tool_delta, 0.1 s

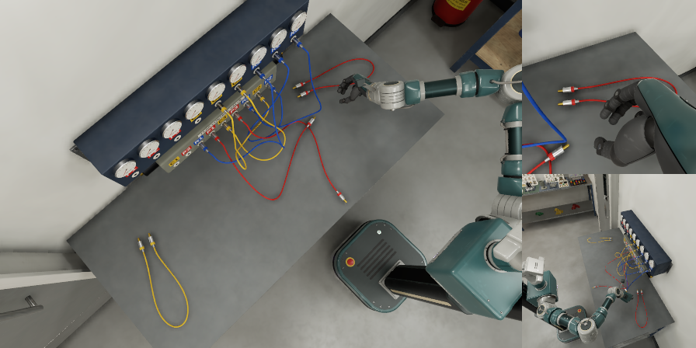R 283 1177 553, -50 86 -12, 5 17 98, 25, tips 15 27 124, 24 67 125, 6 67 125, -10 40 66, -21 39 59. Base. Camera 1322, 0 97 22, 100 0 0

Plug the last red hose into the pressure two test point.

R504507510500480477501t500500500m500500500r500500500l500500500
